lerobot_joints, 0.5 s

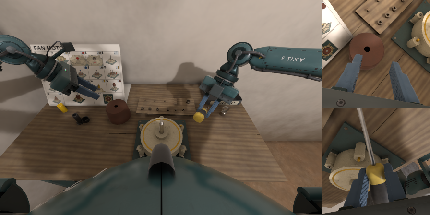R joints 101 50 -107 104 -57 76 84, 393 -159 143, -30 35 -89, -62 -78 -9, 25. L joints 115 74 -114 113 -66 58 -28, 446 251 194, 24 -51 -83, -87 -48 4, 44. Torso joints 385. Base. Head 0 49. Camera 108 0 490, 66 0 -75, 0 -100 0
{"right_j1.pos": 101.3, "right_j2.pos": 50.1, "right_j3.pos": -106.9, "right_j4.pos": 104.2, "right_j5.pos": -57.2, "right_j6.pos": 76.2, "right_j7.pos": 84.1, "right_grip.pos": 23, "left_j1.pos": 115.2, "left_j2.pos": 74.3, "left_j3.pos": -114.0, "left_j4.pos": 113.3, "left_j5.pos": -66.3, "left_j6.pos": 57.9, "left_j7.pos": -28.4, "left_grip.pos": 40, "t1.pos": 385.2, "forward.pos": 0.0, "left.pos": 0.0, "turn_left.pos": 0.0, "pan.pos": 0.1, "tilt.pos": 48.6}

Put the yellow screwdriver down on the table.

{"right_j1.pos": 103.5, "right_j2.pos": 70.0, "right_j3.pos": -111.1, "right_j4.pos": 118.3, "right_j5.pos": -79.5, "right_j6.pos": 85.3, "right_j7.pos": 57.8, "right_grip.pos": 1, "left_j1.pos": 111.4, "left_j2.pos": 82.6, "left_j3.pos": -119.2, "left_j4.pos": 103.9, "left_j5.pos": -72.4, "left_j6.pos": 59.4, "left_j7.pos": -35.3, "left_grip.pos": 40, "t1.pos": 386.1, "forward.pos": -0.1, "left.pos": -0.1, "turn_left.pos": 0.0, "pan.pos": 0.1, "tilt.pos": 48.6}
